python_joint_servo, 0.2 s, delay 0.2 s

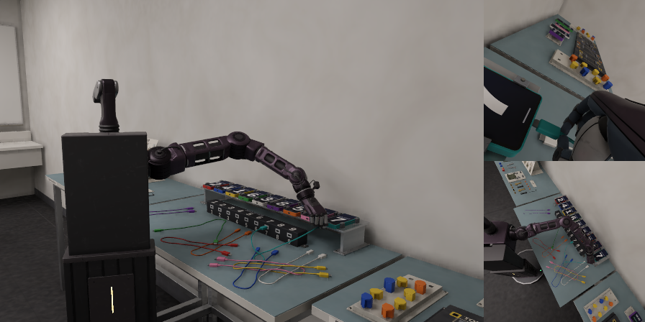R joints 126 70 88 70 -141 -32 53, -107 -707 91, 3 -11 -99, -98 -22 0, 0, tips 13 31 90, 16 43 91, 6 38 53, -8 36 47, -18 35 43. Torso joints 651. Base. Camera -1368 -94 569, 95 -25 -17, -25 -97 1
arm.servo_j([2.207, 1.222, 1.532, 1.228, -2.458, -0.565, 0.931])
arm.gripper.move(0.000)
arm.move_thumb(0.013, 0.031, 0.090)
arm.move_index(0.016, 0.043, 0.091)
arm.move_middle(0.006, 0.038, 0.053)
arm.move_ring(-0.008, 0.036, 0.047)
arm.move_little(-0.018, 0.035, 0.043)
torso.move(0.651)
base.move(0.000, 0.000, 0.000)

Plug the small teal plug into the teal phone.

arm.servo_j([2.174, 1.236, 1.557, 1.180, -2.476, -0.589, 0.970])
arm.move_thumb(0.017, 0.046, 0.081)
arm.move_index(0.019, 0.030, 0.081)
arm.move_ring(-0.008, 0.035, 0.047)
base.move(0.000, 0.000, -0.001)
